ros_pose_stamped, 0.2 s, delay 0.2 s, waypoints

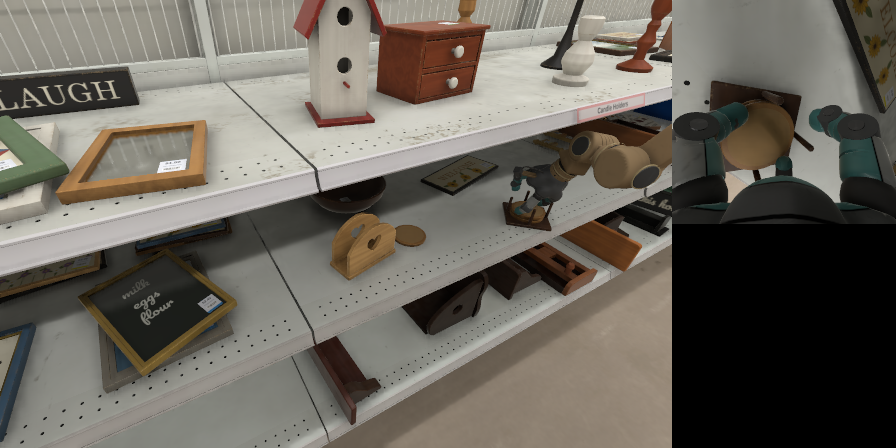R 702 -225 665, 49 1 -87, 45 -86 25, 75, tips 0 -51 120, 34 20 118, -46 27 120. Camera 223 638 1169, 72 -37 -58, -46 -89 0
pose: {position: {x: 0.7022, y: -0.2249, z: 0.6653}, orientation: {x: 0.933, y: 0.257, z: 0.245, w: 0.064}}
gripper: {position: 0.0755}
thumb: {thumb_x: 0.0000, thumb_y: -0.0513, thumb_z: 0.1195}
index: {index_x: 0.0344, index_y: 0.0199, index_z: 0.1182}
middle: {middle_x: -0.0463, middle_y: 0.0267, middle_z: 0.1199}

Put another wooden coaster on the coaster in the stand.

pose: {position: {x: 0.7016, y: -0.2252, z: 0.6648}, orientation: {x: 0.933, y: 0.257, z: 0.245, w: 0.065}}
gripper: {position: 0.0622}
thumb: {thumb_x: 0.0000, thumb_y: -0.0448, thumb_z: 0.1185}
index: {index_x: 0.0380, index_y: 0.0212, index_z: 0.1184}
middle: {middle_x: -0.0367, middle_y: 0.0212, middle_z: 0.1179}
